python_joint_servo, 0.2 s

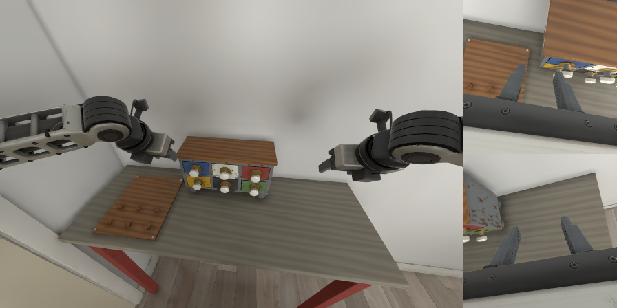R joints 121 56 -123 125 66 -61 -107, 472 -216 236, 56 2 -83, 5 -100 0, 62. L joints 82 70 -78 129 60 -79 -121, 453 264 235, 56 2 -83, -1 -100 -3, 44. Torso joints 482. Base. Camera 125 14 527, 78 12 -62, 16 -99 0
right.servo_j([2.107, 0.984, -2.144, 2.188, 1.152, -1.073, -1.865])
right.gripper.move(0.062)
left.servo_j([1.423, 1.219, -1.358, 2.250, 1.052, -1.370, -2.107])
left.gripper.move(0.044)
torso.move(0.482)
base.move(0.000, 0.000, 0.000)

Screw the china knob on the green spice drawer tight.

finish()
